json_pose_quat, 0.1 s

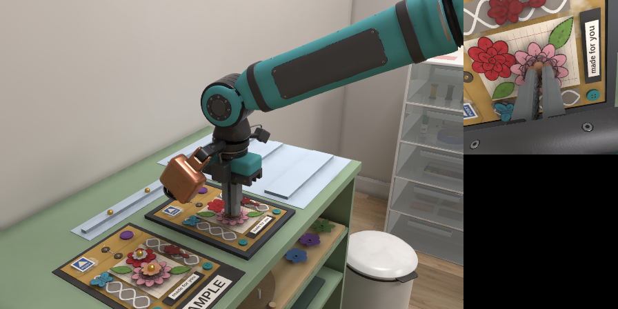R 594 -21 28, 0 0 -100, -98 19 1, 6. Camera 290 671 494, 36 -83 -42, -92 -39 -2
{"arm": {"position": [0.594, -0.021, 0.028], "rotation": [0.001, 0.637, -0.771, -0.003], "gripper": 0.006}}

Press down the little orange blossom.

{"arm": {"position": [0.603, -0.028, 0.044], "rotation": [0.000, 0.662, -0.750, -0.001], "gripper": 0.008}}
